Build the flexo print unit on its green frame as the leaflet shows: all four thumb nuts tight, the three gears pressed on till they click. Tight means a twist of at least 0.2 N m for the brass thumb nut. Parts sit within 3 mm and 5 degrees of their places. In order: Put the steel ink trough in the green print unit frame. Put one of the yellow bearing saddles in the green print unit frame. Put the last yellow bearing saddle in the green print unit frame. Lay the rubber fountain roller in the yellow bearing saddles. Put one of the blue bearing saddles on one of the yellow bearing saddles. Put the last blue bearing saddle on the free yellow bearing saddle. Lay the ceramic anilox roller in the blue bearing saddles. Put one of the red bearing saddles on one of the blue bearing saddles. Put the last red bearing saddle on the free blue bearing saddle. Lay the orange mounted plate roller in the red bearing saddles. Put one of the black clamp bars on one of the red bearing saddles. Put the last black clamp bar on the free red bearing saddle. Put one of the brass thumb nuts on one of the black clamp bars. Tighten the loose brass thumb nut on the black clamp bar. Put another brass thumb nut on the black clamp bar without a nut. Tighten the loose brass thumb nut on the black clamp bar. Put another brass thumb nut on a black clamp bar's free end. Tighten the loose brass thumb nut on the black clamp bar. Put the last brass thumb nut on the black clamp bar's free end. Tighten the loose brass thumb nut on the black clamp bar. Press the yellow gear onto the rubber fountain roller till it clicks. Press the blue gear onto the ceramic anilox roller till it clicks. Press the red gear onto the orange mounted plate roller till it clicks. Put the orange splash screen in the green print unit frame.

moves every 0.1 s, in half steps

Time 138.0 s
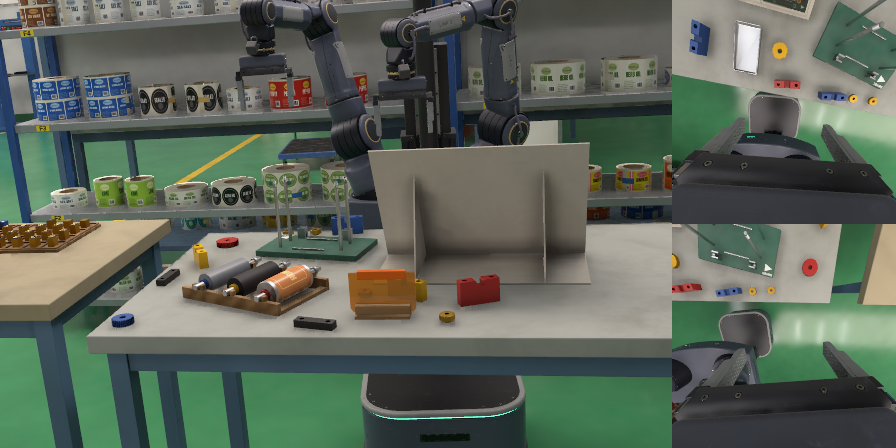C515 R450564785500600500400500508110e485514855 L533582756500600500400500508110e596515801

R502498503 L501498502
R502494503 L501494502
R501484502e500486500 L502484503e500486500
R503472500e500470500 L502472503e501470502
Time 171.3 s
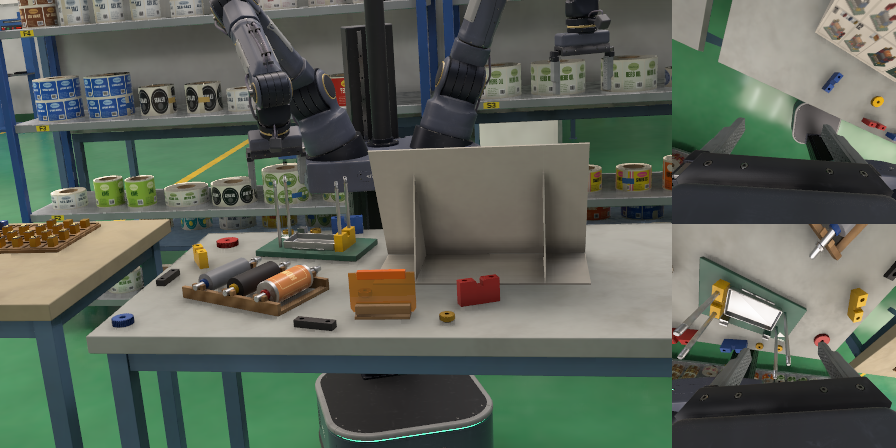C515 R456599715496592538401500489096e440500754 L633563736500600500401500484110e604481806

R420540501500562500500
R420540501498562501500
R420542501498564501500
R421542500500564500500
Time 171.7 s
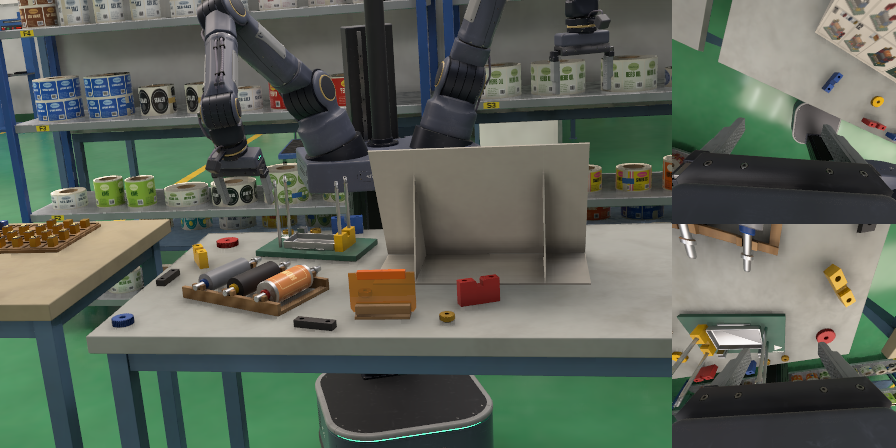C515 R439608715514592536407500536096e432505756 L633562736500600500401500484110e604481806

R418542499500564500500
R417540498500564500500
R419540497498564501500
R419540497498564501500
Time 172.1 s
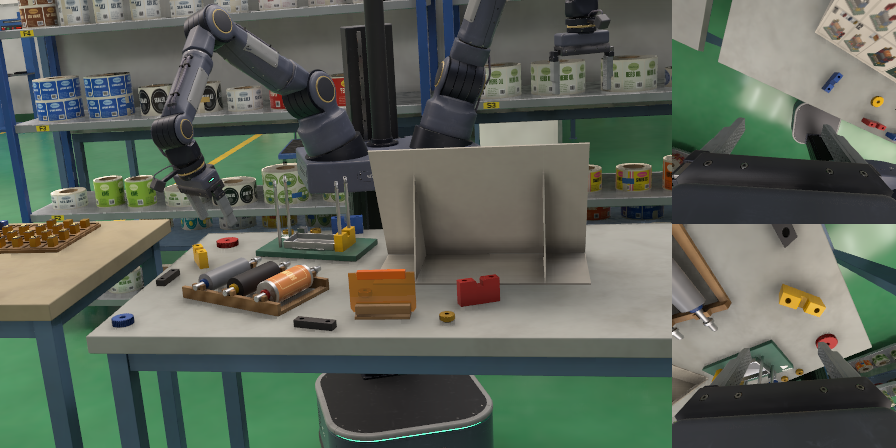C515 R421617714529592526434500575096e424512756 L632562736500600500401500484110e604481806

R426536496500558500500e460540509
R433534499500552500500
R450526499500538500500
R467514499498524501500
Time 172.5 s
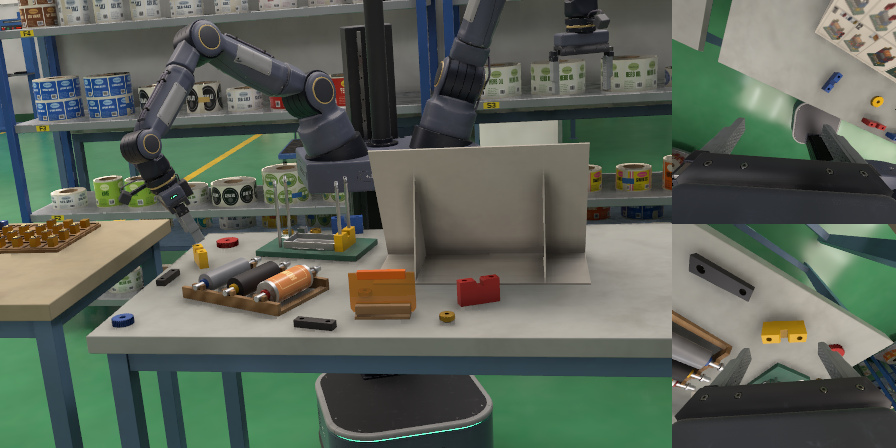C515 R408624713536592515463500593096e417520758 L632562736500600500401500484110e604481806

R483506500498514501500
hold
hold
hold
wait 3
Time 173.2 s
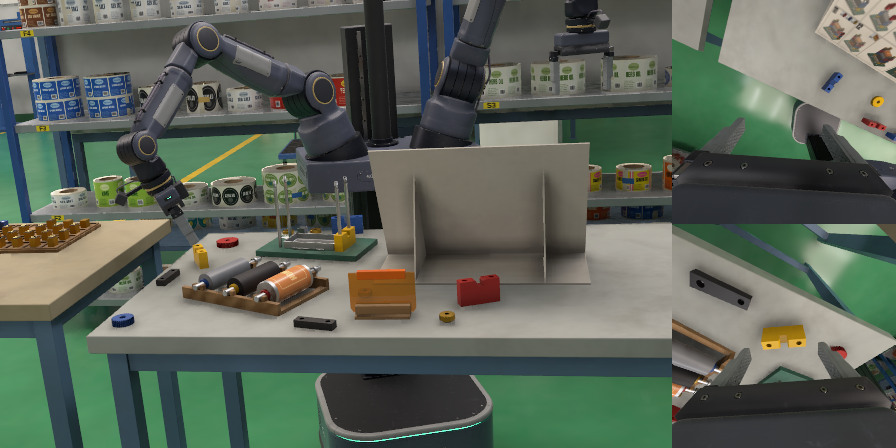C515 R407624713537592513467500594096e416521758 L632562736500600500401500484110e604481806

R504498502
hold
hold
hold
R511520505500500500492
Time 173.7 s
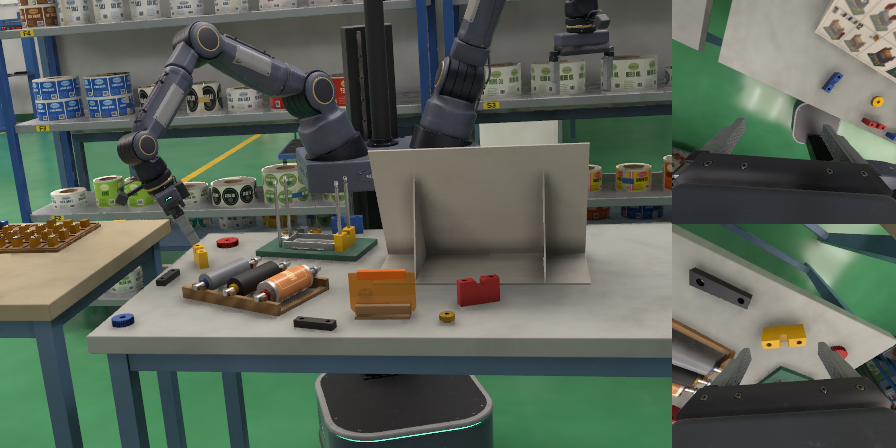C515 R407624713537592513467500594096e416521758 L632562736500600500401500484110e604481806

R520540508
R521544509
R515532507
R509518506
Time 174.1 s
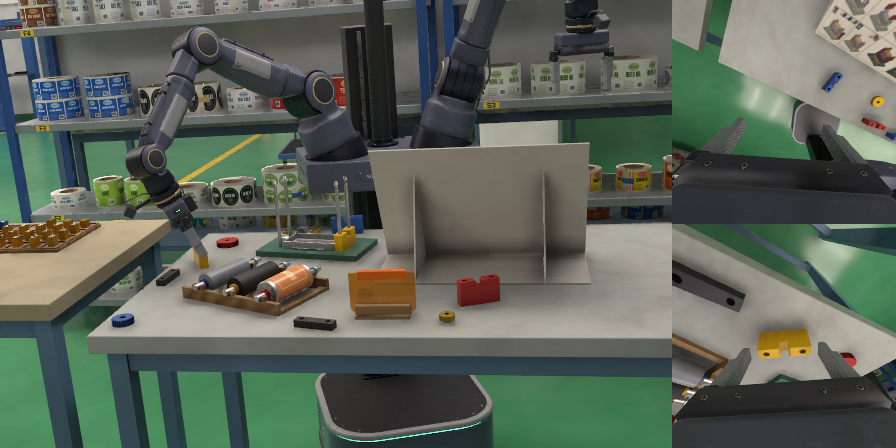C515 R411633714537592513467500594096e415524757 L632562736500600500401500484110e604481806

hold
hold
R500496500500500500460
R500498500500500500460
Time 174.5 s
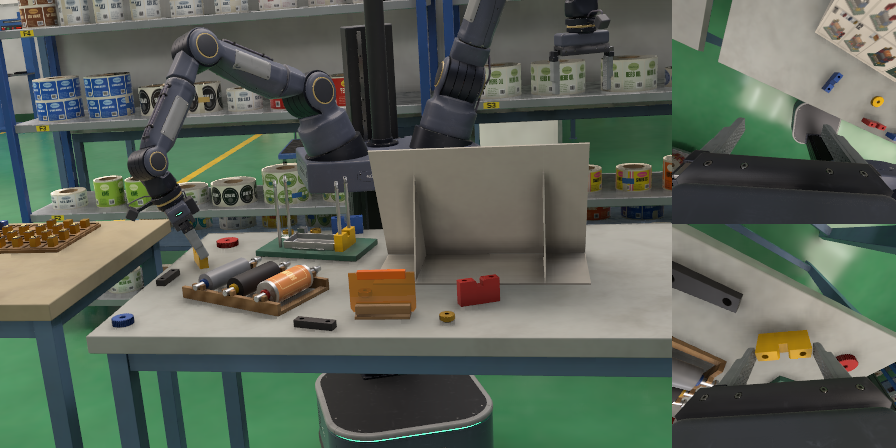C515 R411633714537592513467500594076e415524756 L632562736500600500401500484110e604481806

R501498502500500500460
R501498502500500500490
R501498502500500500490
R501498502500500500490
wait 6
R509470506500504500500
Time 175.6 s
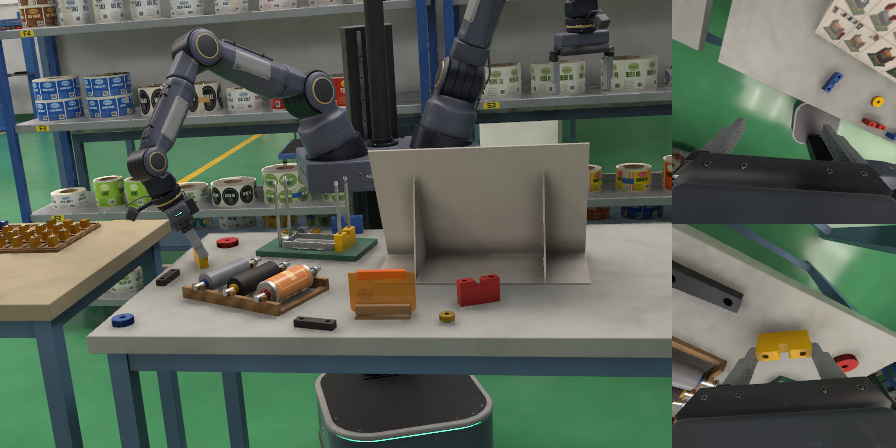C515 R411633714537592513467500594075e415524756 L632562736500600500401500484110e604481806

R523440511500510500500
R551420520500524500500
R578416530500538500500
R593410537500544500500
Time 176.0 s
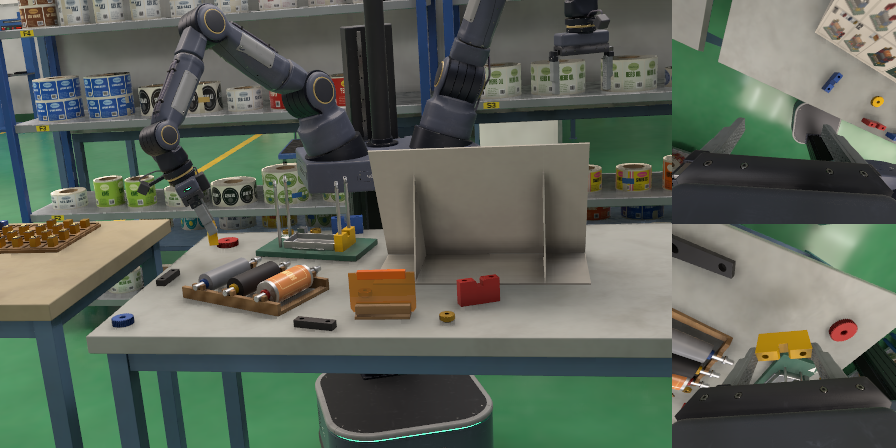C515 R421619718538592506483500599075e421508764 L632562736500600500401500484110e604481806

R596410537500544500500
R596410537502546499500
R593414537500546497500
R586420534500542497500
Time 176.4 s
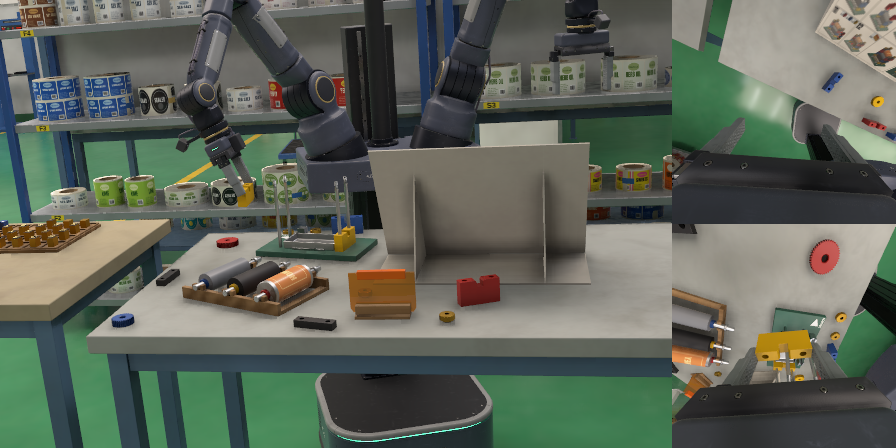C515 R442600725538592493517500598075e435489781 L632562736500600500401500484110e604481806

R575428530499536498500
R558444522500528500500
R539462516502518499500
R517482507500510497500
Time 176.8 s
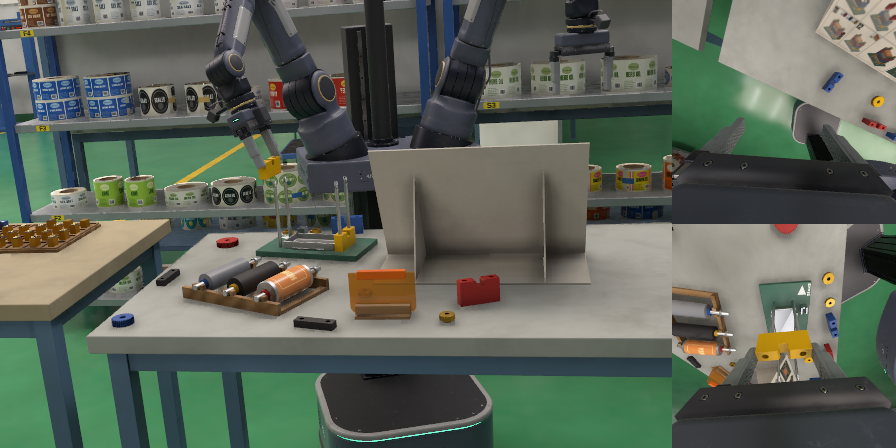C515 R455588730536592486538500593075e445481795 L633562736500600500401500484110e604481806

hold
R500498503500500500500
R500498503
hold
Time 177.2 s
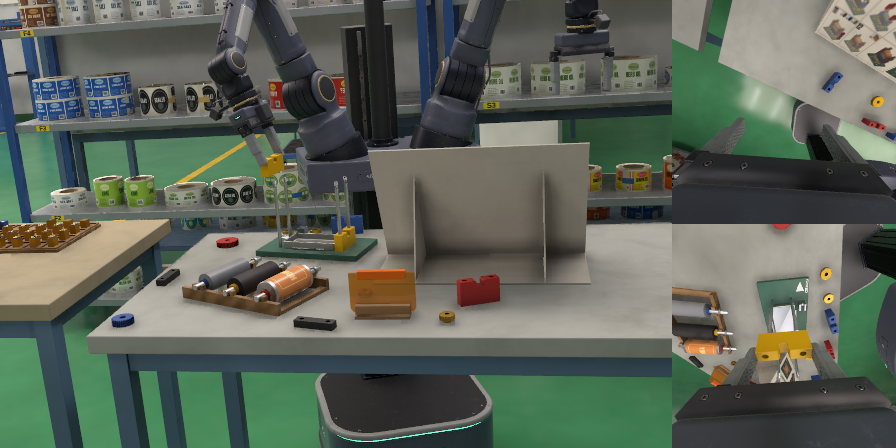C515 R455587730536592485539500592075e446481796 L633562736500600500401500484110e604481806

hold
hold
hold
hold
R498498501
hold
hold
R500500503
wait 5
R510498497
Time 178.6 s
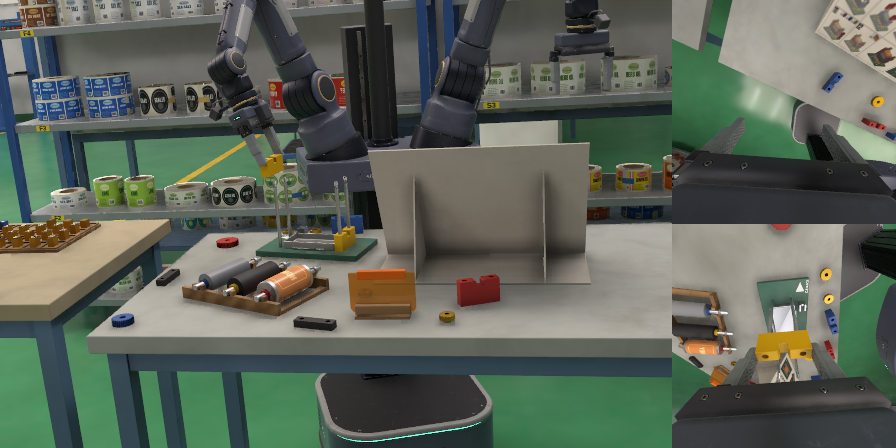C515 R455587730536592485539500592075e446481796 L633562736500600500401500484110e604481806

R520500493
R520506493498500501500
R513510498
R506506501
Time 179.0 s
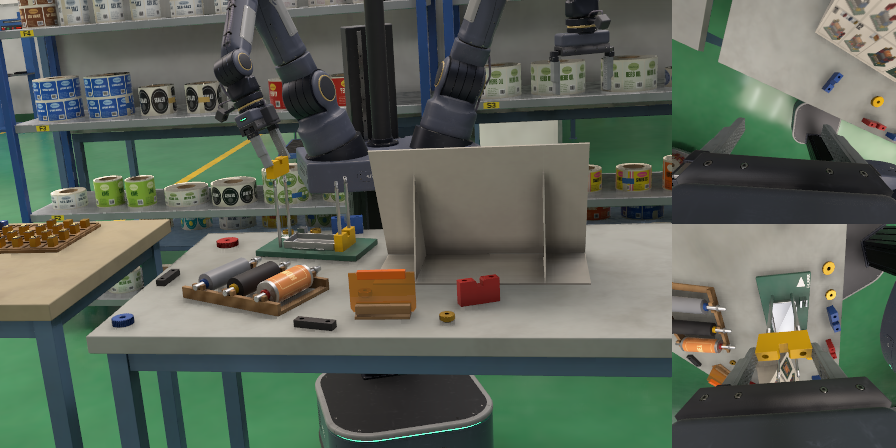C515 R459589729535592485539500592075e445481794 L633563736500600500401500484110e604481806

hold
hold
R500502503
R500506503
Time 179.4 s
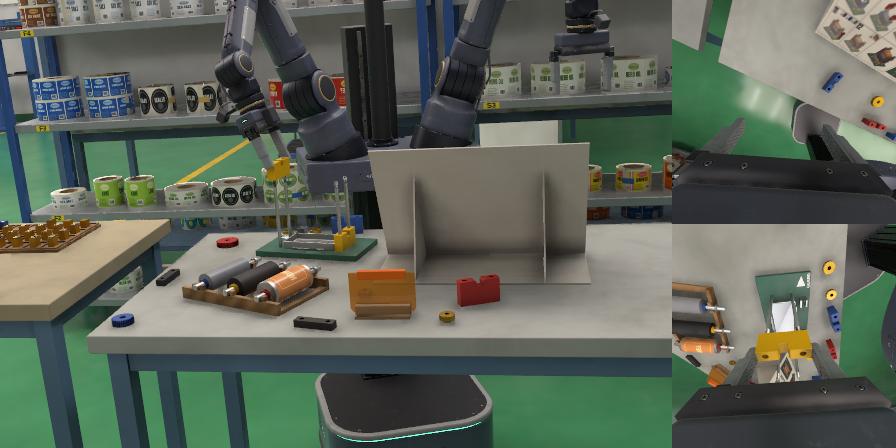C515 R459590729536592485539500592075e445481794 L633562736500600500401500484110e604481806

R498510501
R498510501
R500510503
hold
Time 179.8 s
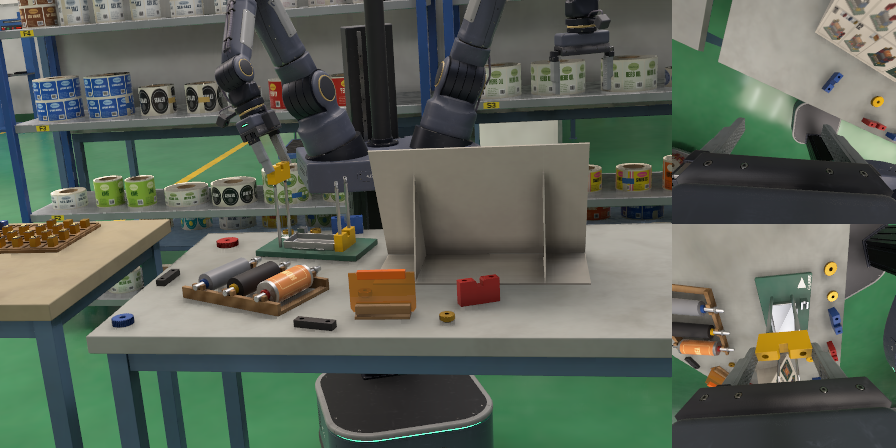C515 R459592729536592485539500592075e444482792 L633562736500600500401500484110e604481806

hold
hold
R500524500
R500552500
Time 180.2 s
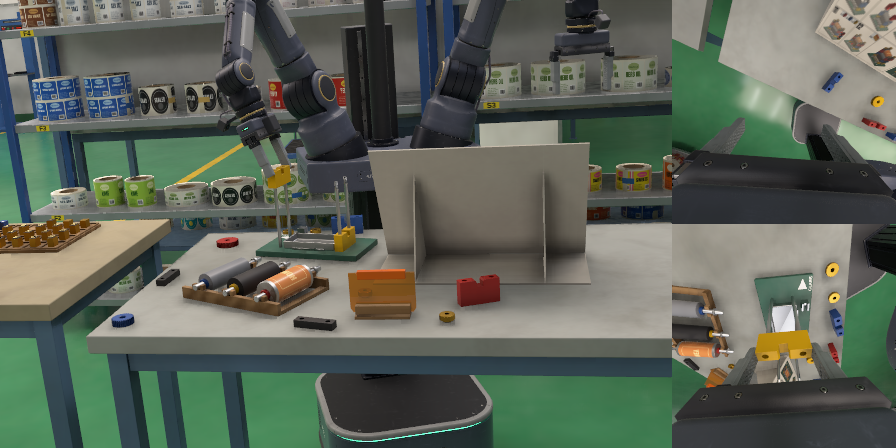C515 R459596728536592485539500592075e443482791 L633562736500600500401500484110e604481806

R500572503
R500582503e456538438
R500586503500500500500e449548436
R500588503e452556436
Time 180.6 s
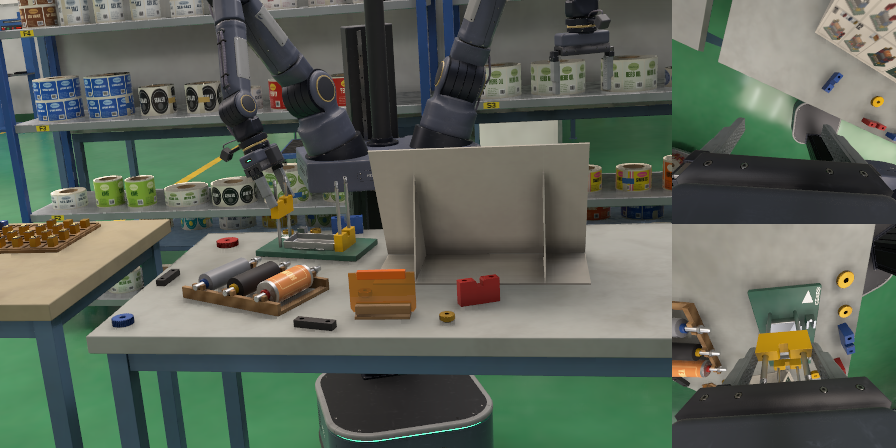C515 R459614728536592485539500592075e434490777 L632562736500600500401500484110e604481806

R500580503
R500570503
R500554503
R500536503
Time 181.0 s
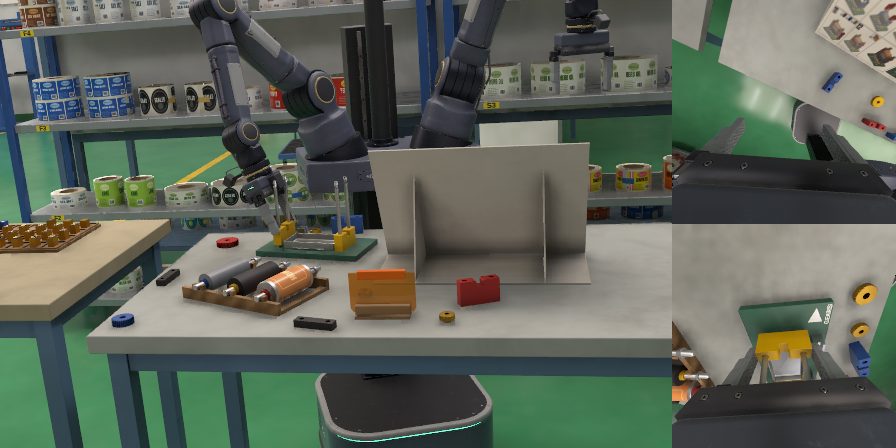C515 R459628729536592485539500592075e426501767 L632562736500600500401500484110e604481806

R500516503
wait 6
R501498502500500500514
R501498502500500500513
hold
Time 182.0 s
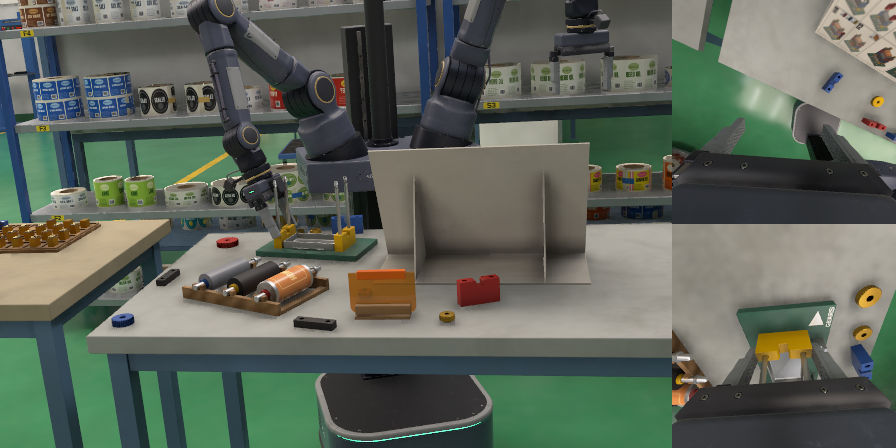C515 R459629729536592485539500592075e425503766 L632562736500600500401500484110e604481806

hold
hold
hold
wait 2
R486476500500498500500
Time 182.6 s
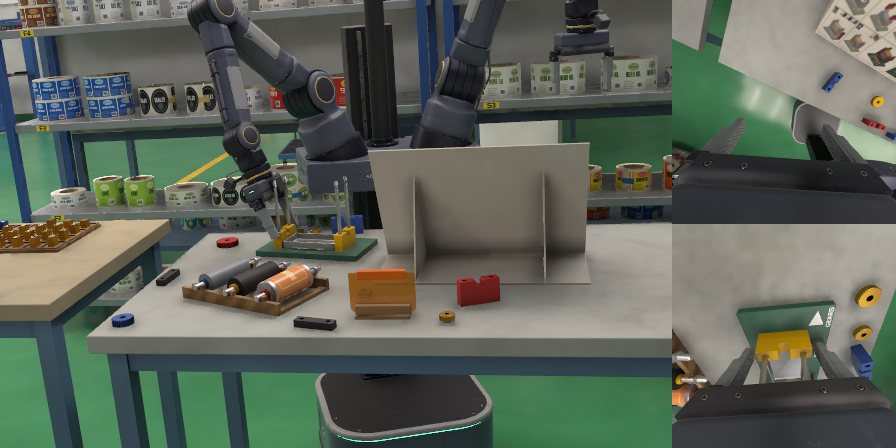C515 R459629729536592485539500592088e425503766 L632562736500600500401500484110e604481806

R469458498501494502500
R444460481501484504500
R423474462501472509500
R405484447503464510500
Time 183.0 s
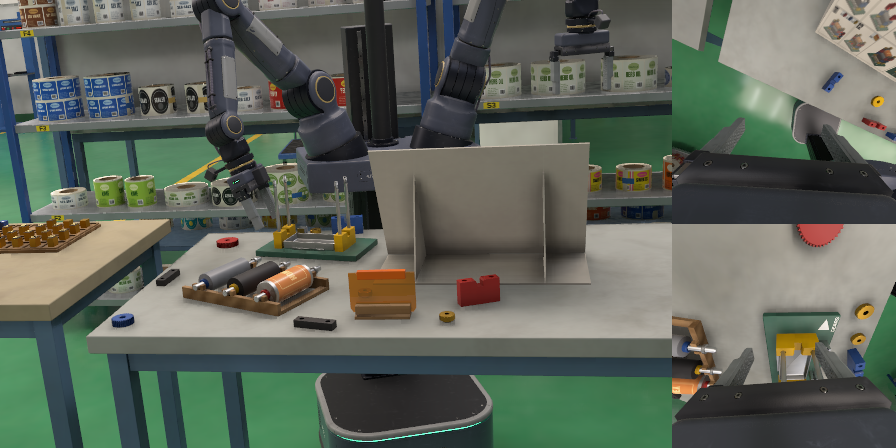C515 R448622724534593490528501596088e428499769 L633562736500600500401500484110e604481806

R399488442503462510500
R396486437501460512500
R399486432500458514500
R417488422499452516500
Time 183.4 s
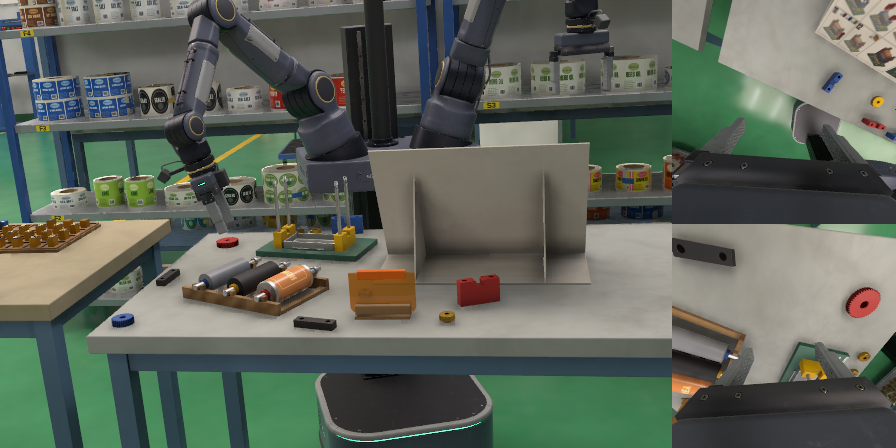C515 R425619710527596501498500600088e425506762 L632562736500600500401500484110e604481806

R437492409497448517472e493556446
R471498395496444518500
R509502393494444516500
R547506397493448515500
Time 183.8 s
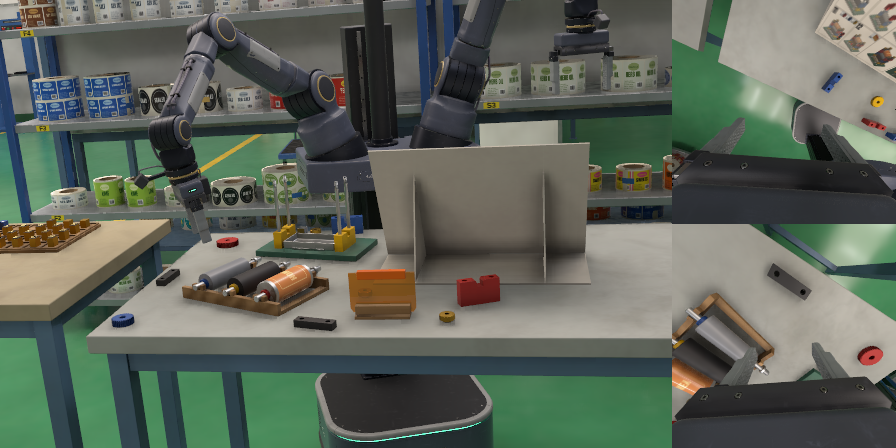C515 R418619689514599507458500591072e427518748 L632562736500600500401500484110e604481806

R572510404492454513500
R587512408491456511500
R585510417490460510500
R580510423490464507500
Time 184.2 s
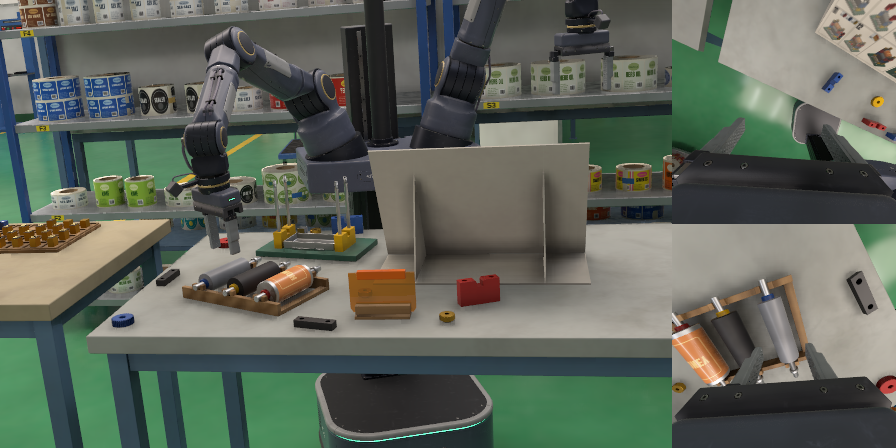C515 R434621669504600505431499572060e438526735 L632562736500600500401500484110e604481806

R569508435492470506500
R554506452494478505500
R532504469495486503500
R517502486496492501500
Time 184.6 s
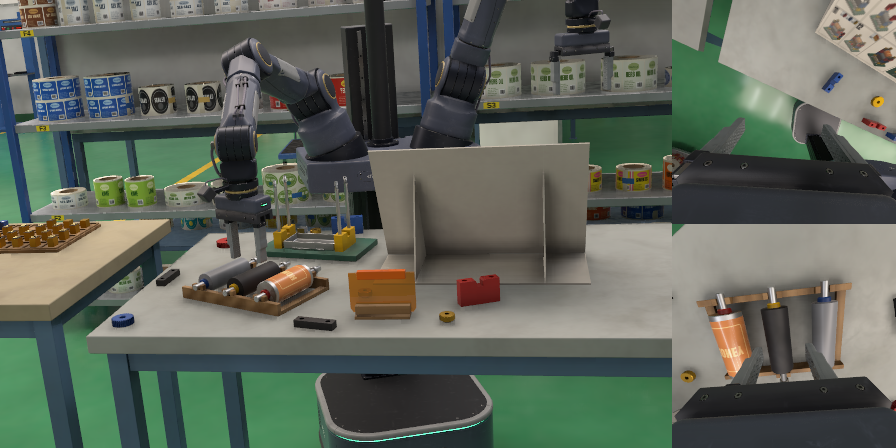C515 R446623657500600501419499559060e447532729 L633562736500600500401500484110e604481806

hold
R501498502500500500500
R500498503
hold
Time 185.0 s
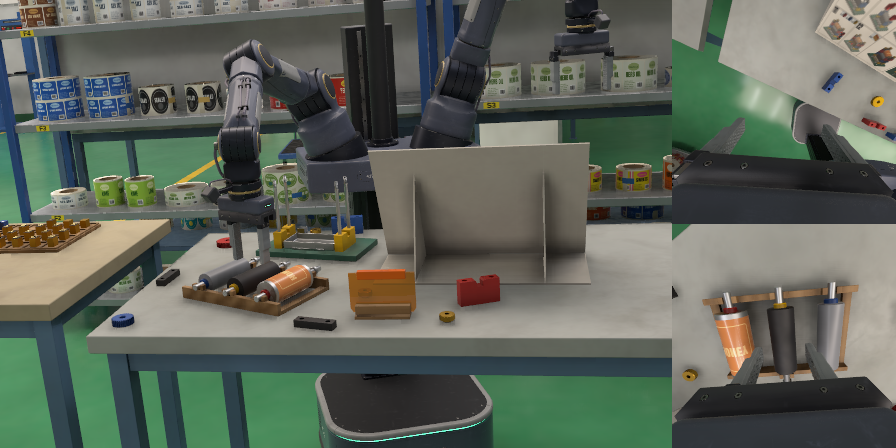C515 R447623657500600500418500558060e447533728 L633562736500600500401500484110e604481806

hold
hold
R501526502500500500496
R503552500
R503558500497500500500
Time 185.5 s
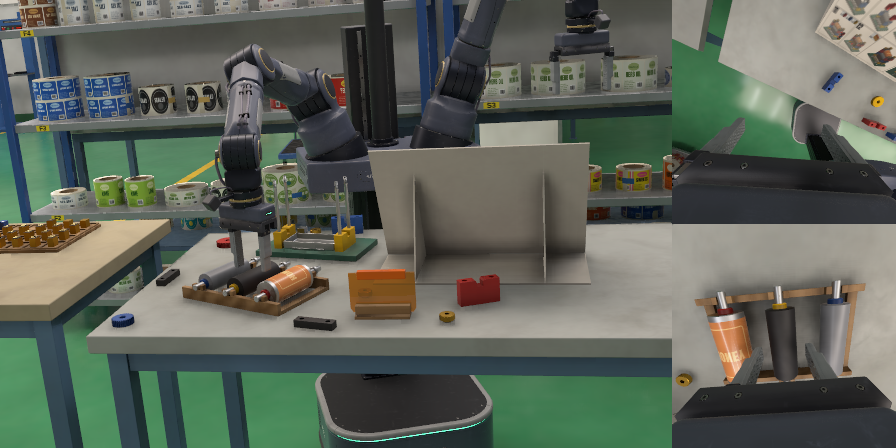C515 R447629657500600501418500558060e448536727 L633562736500600500401500484110e604481806

R501544502497500500506
R501524504
hold
R501500502
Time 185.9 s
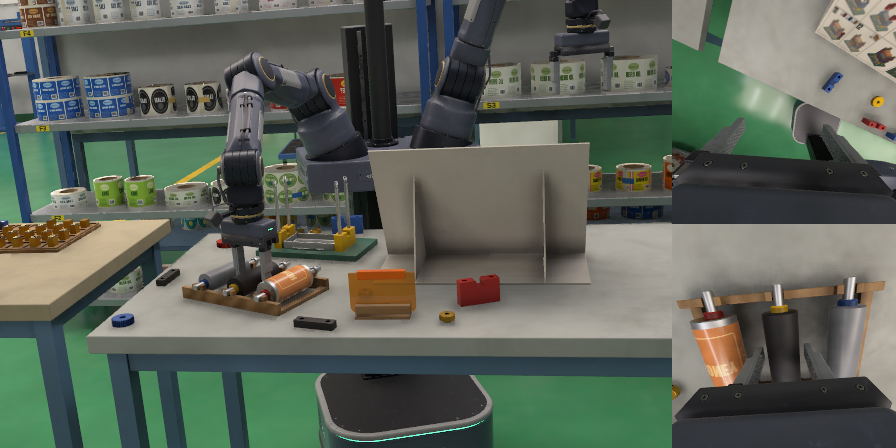C515 R447635657500600500419500558056e447539726 L633562736500600500401500484110e604481806

R501498502500500500460
R501498502500500500460
R500498500500500500460
R498498501500500500460
R500500503500500500490
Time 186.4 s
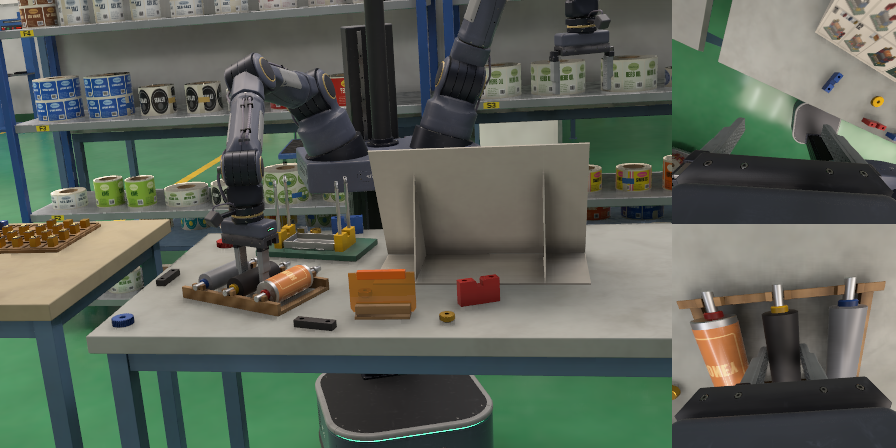C515 R447635657500600500418500558044e448540726 L633562736500600500401500484110e604481806

R500500503500500500490
R500500503500500500490
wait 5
R501470504
R503442508500494500500
R513424528498478501500e485434528
